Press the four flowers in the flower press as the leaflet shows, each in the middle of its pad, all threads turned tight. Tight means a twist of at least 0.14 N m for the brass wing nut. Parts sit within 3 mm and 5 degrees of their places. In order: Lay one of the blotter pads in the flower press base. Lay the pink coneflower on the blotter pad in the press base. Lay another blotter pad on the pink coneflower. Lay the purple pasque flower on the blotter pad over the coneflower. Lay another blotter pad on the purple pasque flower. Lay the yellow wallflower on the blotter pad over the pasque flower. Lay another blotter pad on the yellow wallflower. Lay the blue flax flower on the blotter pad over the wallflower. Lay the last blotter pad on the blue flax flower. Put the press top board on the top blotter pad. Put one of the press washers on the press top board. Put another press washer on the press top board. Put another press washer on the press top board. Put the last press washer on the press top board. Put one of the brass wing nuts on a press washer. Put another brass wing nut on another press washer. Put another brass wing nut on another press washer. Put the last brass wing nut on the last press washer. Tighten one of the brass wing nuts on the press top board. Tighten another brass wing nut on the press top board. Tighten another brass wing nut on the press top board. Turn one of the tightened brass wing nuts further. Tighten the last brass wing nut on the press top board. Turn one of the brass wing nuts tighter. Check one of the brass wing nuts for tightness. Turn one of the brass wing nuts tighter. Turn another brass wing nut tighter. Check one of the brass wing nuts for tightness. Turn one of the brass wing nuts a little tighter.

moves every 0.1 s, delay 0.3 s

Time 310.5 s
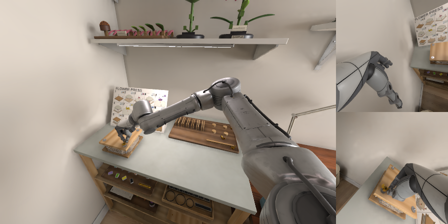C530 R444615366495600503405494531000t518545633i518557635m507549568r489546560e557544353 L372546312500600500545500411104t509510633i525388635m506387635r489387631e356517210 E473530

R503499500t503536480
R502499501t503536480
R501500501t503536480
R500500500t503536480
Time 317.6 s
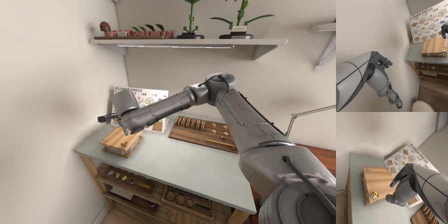C530 R448596363498600506455494589013t515530634i517571636m507547580r489543571e549539353 L383546290500600500545500411104t509510633i525388635m506387635r489387631e357518192 E473530

B535501499
B543501499
R500501501 B547501499
B545502500
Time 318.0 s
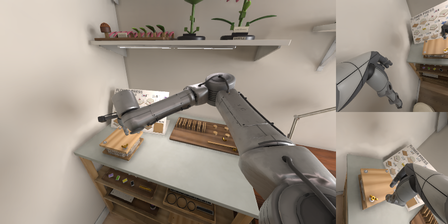C530 R448595364498600506455493589013t515530634i517571636m507547580r489543571e549539353 L383545291500600500545500411104t509510633i525388635m506387635r489387631e357518192 E473530

B540501499
B532501499
B520500500
hold
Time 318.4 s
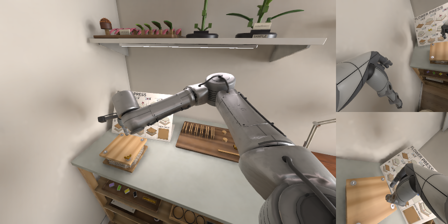C530 R448596363498600506455494589013t515530634i517571636m507547580r489543571e551539350 L383546290501600499545499411104t509510633i525388635m506387635r489387631e359518189 E473530

hold
hold
hold
hold
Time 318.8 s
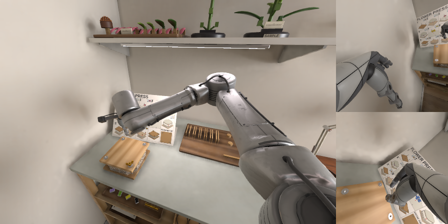C531 R449596362498600506455494589013t515530634i517571636m507547580r489543571e550539352 L384546289501600500545499411104t509510633i525388635m506387635r489387631e358518190 E473530

hold
hold
hold
R507496501500498500500t500501500i500498500
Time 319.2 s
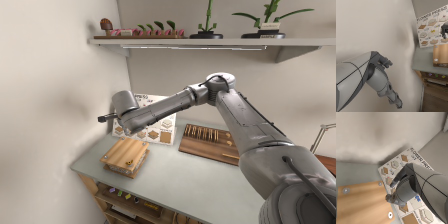C530 R448596363498600506455494589013t515530634i517571636m507547580r489543571e550539353 L383546290500600500545500411104t509510633i525388635m506387635r489387631e357518192 E473530

R514494505499496500500i500499500
R525491511497492500500t501508498i501492498
R534488515496489500500t500501500i500498500
R544486517495486500500t500502499i500497499 L502499500
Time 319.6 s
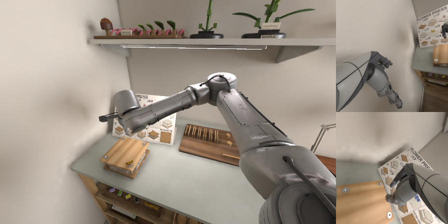C530 R449595364498600506453494588012t515531634i517570636m507547580r489543571e551539353 L383546290500600500545500411104t509510633i525388635m506387635r489387631e357518192 E473530

R551485517495484499500t500508498i501491497m500500498r500501498e558488485
R554487516495483500500t500498500i499500500m500500501r500500501e557486480
R554489514495483500500t500505499i500495499m500500499r500500499e554490478
R555493512495483500500t500509497i501491497m500500497r500500497e548494477
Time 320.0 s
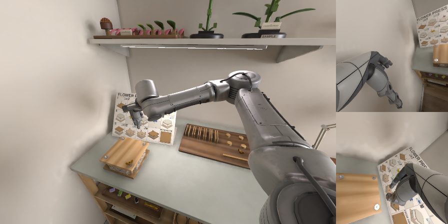C530 R464591369498600500439499579007t516534633i517566635m507547580r489543571e568537350 L383546290500600500545500411104t509510633i525388635m506387635r489387631e357518192 E473530

R555495511495483501500t499498501i499502501m500500501r500500501e545494475
R556498508496484501500i499508502r500500502
R556500506497484501500m499500502
R556503504497484501500m500500501
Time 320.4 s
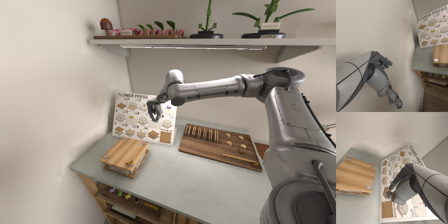C530 R487587375499600492421504561000t517542631i518557632m507547577r489543569e591532341 L383546290500600500545500411104t509510633i525388635m506387635r489387631e357518192 E473530

R556505502497483501500
R556507500498483501500
R556510499498483501500
R555512498499484501500
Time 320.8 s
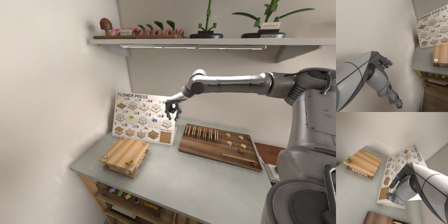C530 R510588378499599488409504541007t516534634i517567635m507547580r489543571e608531330 L383546290500600500545500411104t509510633i525388635m506387635r489387631e357518192 E473530

R554514497499484501500
R554516495500483500500
R553517494500483500500
R553519493501484501500
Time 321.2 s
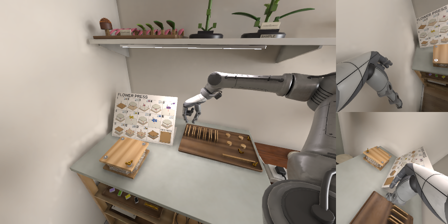C530 R533592378499599487402501519007t516534634i517567635m507547580r489543571e618531320 L383546290500600500545500411104t509510633i525388635m506387635r489387631e357518192 E473530

R552520493501484501500
R552522492501484500500
R551523491502483500500
R551525490502483500500
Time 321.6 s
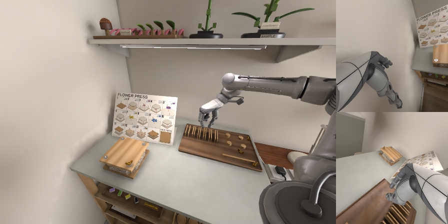C530 R556600376499599489400498496007t516534634i517567635m507547581r489543571e624532313 L383546290500600500545500411104t509510633i525388635m506387635r489387631e357518192 E473530

R550525490503484500500
R547526490503484500500
R545526490503485500500
R541525490503486500500
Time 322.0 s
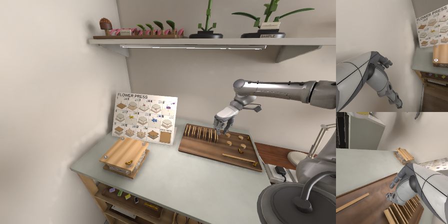C530 R577609372499600493404497472007t516534634i517567635m507547581r489543571e626532310 L383546290500600500545500411104t509510633i525388635m506387635r489387631e356518192 E473530

R535522491502488499500
R527517492502490499500
R521513494502493499500e498502504
R514508496501495499500
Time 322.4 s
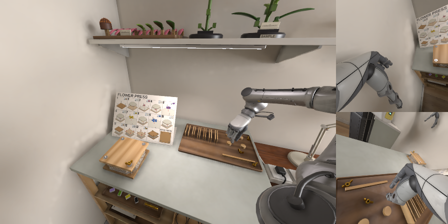C530 R595620369499600498412498453007t516534634i517567635m507547581r489543571e627534309 L383546290500600500545500411104t509510633i525388635m506387635r489387631e356518192 E473530

R507504498501497499500
R503502498
R501500498
hold
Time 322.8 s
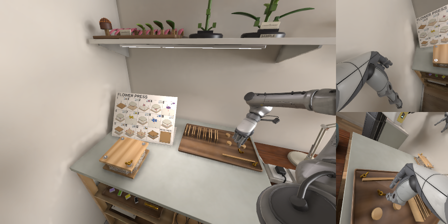C530 R603625368499600500416499445007t516534634i517567635m507547581r489543571e627535309 L383545290500600500545500411104t509510633i525388635m506387635r489387631e356518192 E473530

hold
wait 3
R498498498
hold
hold
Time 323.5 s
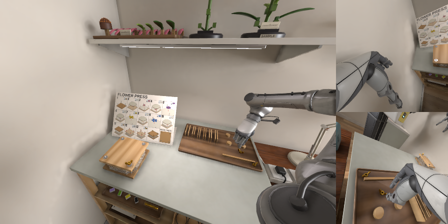C530 R604626367500600500417500445007t516534634i517567635m507547581r489543571e627535309 L383545290500600500545500411104t509510633i525388635m506387635r489387631e356518192 E473530

R499499499
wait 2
R500502499
R499505500
R499510501
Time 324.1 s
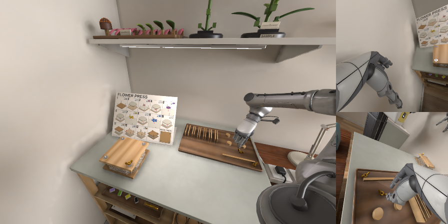C530 R603626367500600500417500445007t516534634i517567635m507547581r489543571e627535309 L383545290500600500545500411104t509510633i525388635m506387635r489387631e356518192 E473530

R499513501
R499514500
R500512499
R500509499
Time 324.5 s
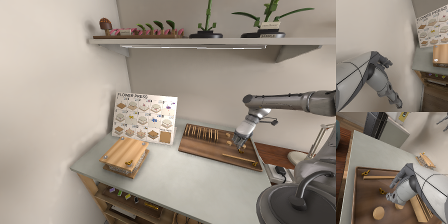C530 R603629368500600500417500445007t516534634i517567635m507547581r489543571e627536311 L383545290500600500545500411104t509510633i525388635m506387635r489387631e356518192 E473530

R500505499
R499502499
hold
hold
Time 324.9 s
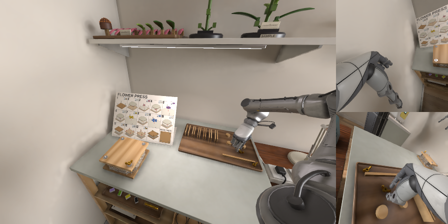C530 R603634368500600500417500445007t516534634i517567635m507547581r489543571e626538313 L383545290500600500545500411104t509510633i525388635m506387635r489387631e356518192 E473530

hold
Rt500503500i500498500
Rt501504500i500496500
hold
Rt500504500i500496500
Ri500496500
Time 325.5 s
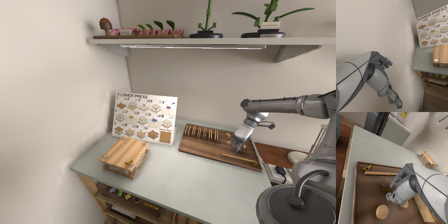C530 R603635368500600500417500445006t516535634i517566635m507547580r489543571e626539313 L383545290500600500545500411104t509510633i525388635m506387635r489387631e356518192 E473530

Rt500503500i500496500
Rt501503500i501496500
Rt501503500i501495500
Rt501503500
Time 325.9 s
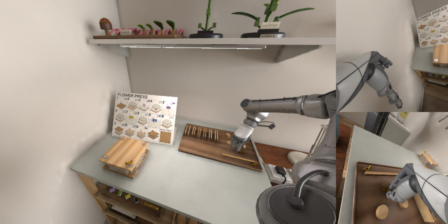C530 R603635368500600500417500445000t517539634i517561635m507547580r489543571e626539313 L383545290500600500545500411104t509510633i525388635m506387635r489387631e356518192 E473530

Rt501506498i501494497
Rt502522491i504479490m500500497r500500497
Rt504535481i507466479
Rt505539478i508463476m500500496r500500497
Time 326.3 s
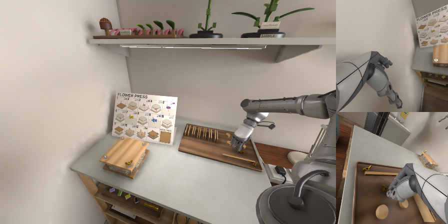C530 R603634368500600500417500445000t517541634i518558636m507547580r489543571e626539313 L383546290500600500545500411104t509510633i525388635m506387635r489387631e356518192 E473530

Rt505537479m500500497r500500497
Rt504536479i508462476m500500497r500500497
Rt504536479m500500497r500500497
Rt504536479m500500497r500501497
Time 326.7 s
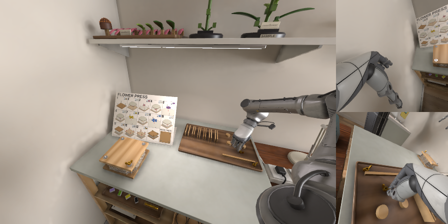C530 R603635368500600500417500445000t518544633i518557635m507547577r489543568e626539313 L383545290500600500545500411104t509510633i525388635m506387635r489387631e356518192 E473530

R500498499t504536480m500500497r500501497
R500496499t504535480i508461475m500500497r500501497
R500494499t504535480m500500497r500501497
R500490498t504535480m500500497
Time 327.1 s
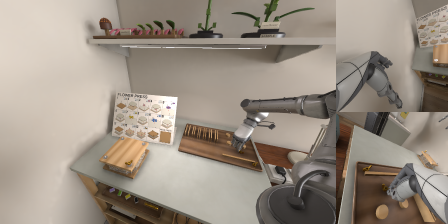C530 R603635368500600500417500445000t518545633i518557635m507547573r489544564e626539313 L383545290500600500545500411104t509510633i525388635m506387635r489387631e356518192 E473530

R500486498t504536480m500501497r500501499
R500483499t504535480r500502499
R499482499t504535480
R499485499t504535480
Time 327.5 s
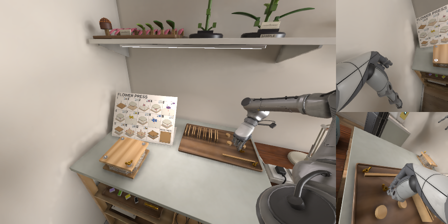C530 R603632368500600500417500445000t518545633i518557635m507548569r489545561e626538312 L383546290500600500545500411104t509510633i525388635m506387635r489387631e356518192 E473530

R500489499t504535480
R500493499t504535480
Rt504535480
Rt504535480
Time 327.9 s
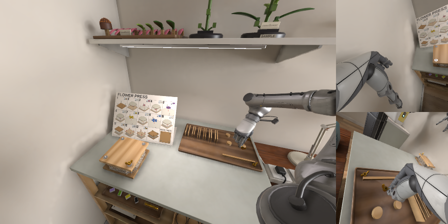C530 R603626368500600500417500445000t518545633i518557635m507549568r489547560e627535310 L383546290500600500545500411104t509510633i525388635m506387635r489387631e356518192 E473530

Rt504535480
Rt504535480
Rt504535480
Rt504535480
R496498499t504535480
R490496499t504535480
R480492499500502499500t504535480
R468489499499504497500t504535480
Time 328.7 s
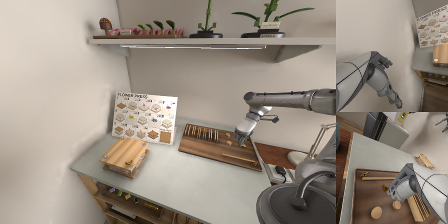C530 R603625368500600500417500445000t518545633i518557635m507549568r489547560e627535310 L383546290500600500545500411104t509510633i525388635m506387635r489387631e356518192 E473530

R457487499499504497500t504535480
R449485500499505497500t504535480
R445484500500505497500t504535480
R444485500500505498500t504535480
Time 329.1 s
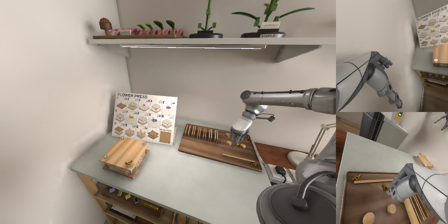C530 R595622368502600499415501447000t518545633i518557635m507549568r489547560e627534309 L383545290500600500545500411104t509510633i525388635m506387635r489387631e356518192 E473530

R444486501500505498500t504535480
R443486501500505499500t504535480e487501518
R444488501500505499500t504535480
R445488501500505500500t504535480
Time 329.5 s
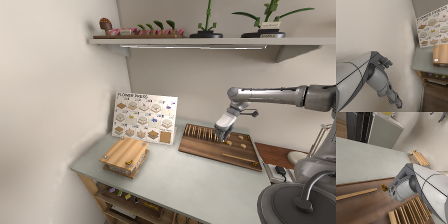C530 R573616369507600498412505453000t518545633i518557635m507549568r489547560e625534312 L383546290500600500545500411104t509510633i525388635m506387635r489387631e357518192 E473530

R445489500501505500500t504535480
R444489500501505501500t504535480
R444491501501505501500t504535480
R444491501501504502500t504535480e473503525
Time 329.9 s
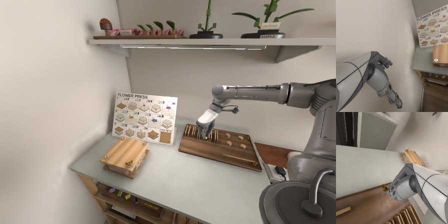C530 R549612370509600497409507459000t518545633i518557635m507549568r489547560e619535321 L383546290500600500545500411104t509510633i525388635m506387635r489387631e357518192 E473530

R444492501501504503500t504535480
R444493501501504503500t504535480
R445495500501504503500t504535480
R444496500501504504500t504535480
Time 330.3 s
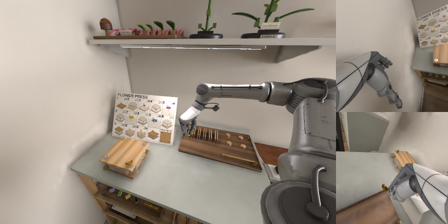C530 R525608370509600497406507466000t518545633i518557635m507549568r489547560e610537330 L383546290500600500545500411104t509510633i525388635m506387635r489387631e357518192 E473530

R445498500501505504500t504535480e465504521
R445500500501505504500t504535480e463504520
R447502499501504505500t503535480i508461474e464506518
R450504498501503505500t503535480
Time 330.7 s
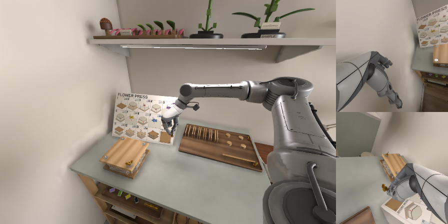C530 R502606371505600497404504471000t518545633i518557635m507549568r489547560e597540340 L383546290500600500545500411104t509510633i525388635m506387635r489387631e357518192 E473530

R457505498502503504500t503535480
R467506498502503503500t503535480
R477505498501502503500t503535480
R487504499t503535480
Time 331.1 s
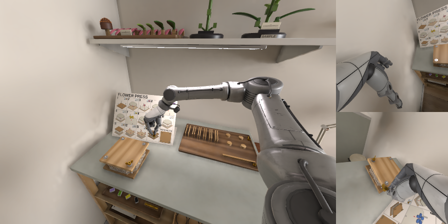C530 R479606371499600498403499477000t518545633i518557635m507549568r489547560e583541347 L383546290500600500545500411104t509510633i525388635m506387635r489387631e357518192 E473530

R494502500t503535480
Rt503535480
Rt503535480
Rt503535480
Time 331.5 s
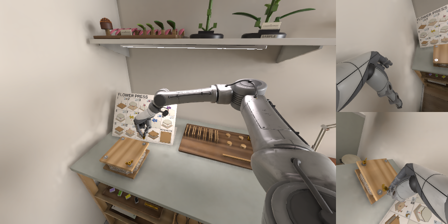C530 R467608370496600499402496479000t518545633i518557635m507549568r489547560e575544350 L383546290500600500545500411104t509510633i525388635m506387635r489387631e357518192 E473530

Rt503535480
Rt503535480
Rt503535480
Rt503535480
Rt503535480
Rt503535480
Rt503535480
R502499499t503535480
Rt503535481
R502500500t503535481
Rt503535481
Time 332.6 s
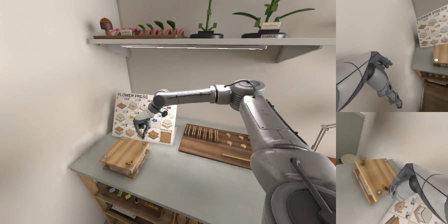C530 R467609370496600499402496479000t518545633i518557635m507549568r489547560e575544350 L383546290500600500545500411104t509510633i525388635m506387635r489387631e357518192 E473530

R501499499t503535480
Rt503535480
R501502498t503535480
R500506498500500501500t503535480
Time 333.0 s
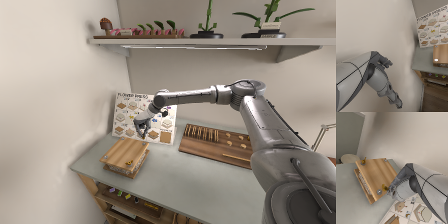C530 R467609370496600499402496479000t518545633i518557635m507549568r489547560e575544350 L383546290500600500545500411104t509510633i525388635m506387635r489387631e357518192 E473530

R500510497t503535480
R501511498500500502500t503535481e498503501
R501510498t503535481e498503501
R501508499t503535481e498505501
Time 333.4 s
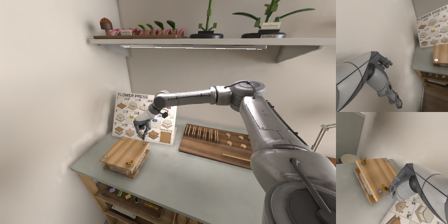C530 R467611370495600499402495479000t518545633i518557635m507549568r489547560e575545350 L383546290500600500545500411104t509510633i525388635m506387635r489387631e357518192 E473530

R501506499t503535481e498506501
R501503499t503535481e498504501
R501501500t503535481
R500501500t503535481
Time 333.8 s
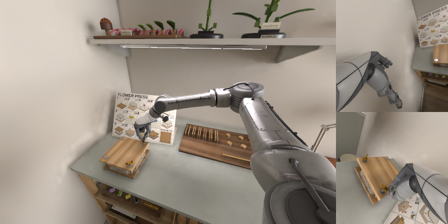C530 R467615370494600499402493479000t518545633i518557635m507549568r489547560e575546350 L383546290500600500545500411104t509510633i525388635m506387635r489387631e357518192 E473530

Rt503535481
R500500499t503535481
R500500498t503535480
R501499497t503535480i508461474
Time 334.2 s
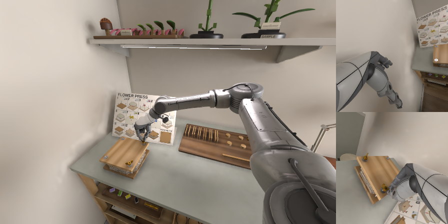C530 R467616370494600499402493479000t518545633i518557635m507549568r489547560e575547350 L383546290500600500545500411104t509510633i525388635m506387635r489387631e357518192 E473530

Rt503536480
R502499498t503535480
R503499499t503535480
Rt503535480
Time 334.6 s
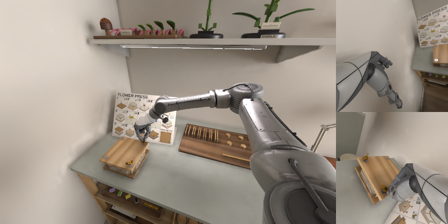C530 R467616369494600499402493479000t518544633i518557635m507549568r489547560e575547350 L383546290500600500545500411104t509510633i525388635m506387635r489387631e357518192 E473530

R502500500t503535480
R502500501t503535480
R501500501t503535481
R500500501t503535481
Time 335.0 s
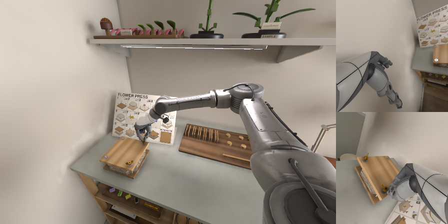C530 R467616369493600499402493479000t518545633i518557635m507549568r489547560e576547350 L383546290500600500545500411104t509510633i525388635m506387635r489387631e357518192 E473530

R500500500t503535480
R501500499t503535480
R501501499t503535480
R501502499500501500500t503535480
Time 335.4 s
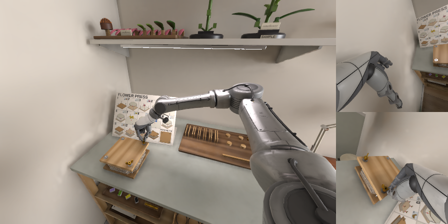C530 R467616370493600499402493479000t518544633i518557635m507549568r489547560e575547351 L383546290500600500545500411104t509510633i525388635m506387635r489387631e357518192 E473530

R502502499500505500500t503535480
R503502500501510499500t503535480
R503502500501515499500t503535480
R504502500500518500500t503535481
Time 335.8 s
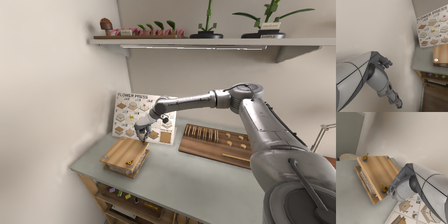C530 R467616370493600499402493481000t518544633i518557635m507549568r489547560e575547350 L383546290500600500545500411104t509510633i525388635m506387635r489387631e357518192 E473530

R504502499500519500500t503535480
R504502499500519500500t503535480
R504502498500519500500t503535481
R504502498500519500500t503535480
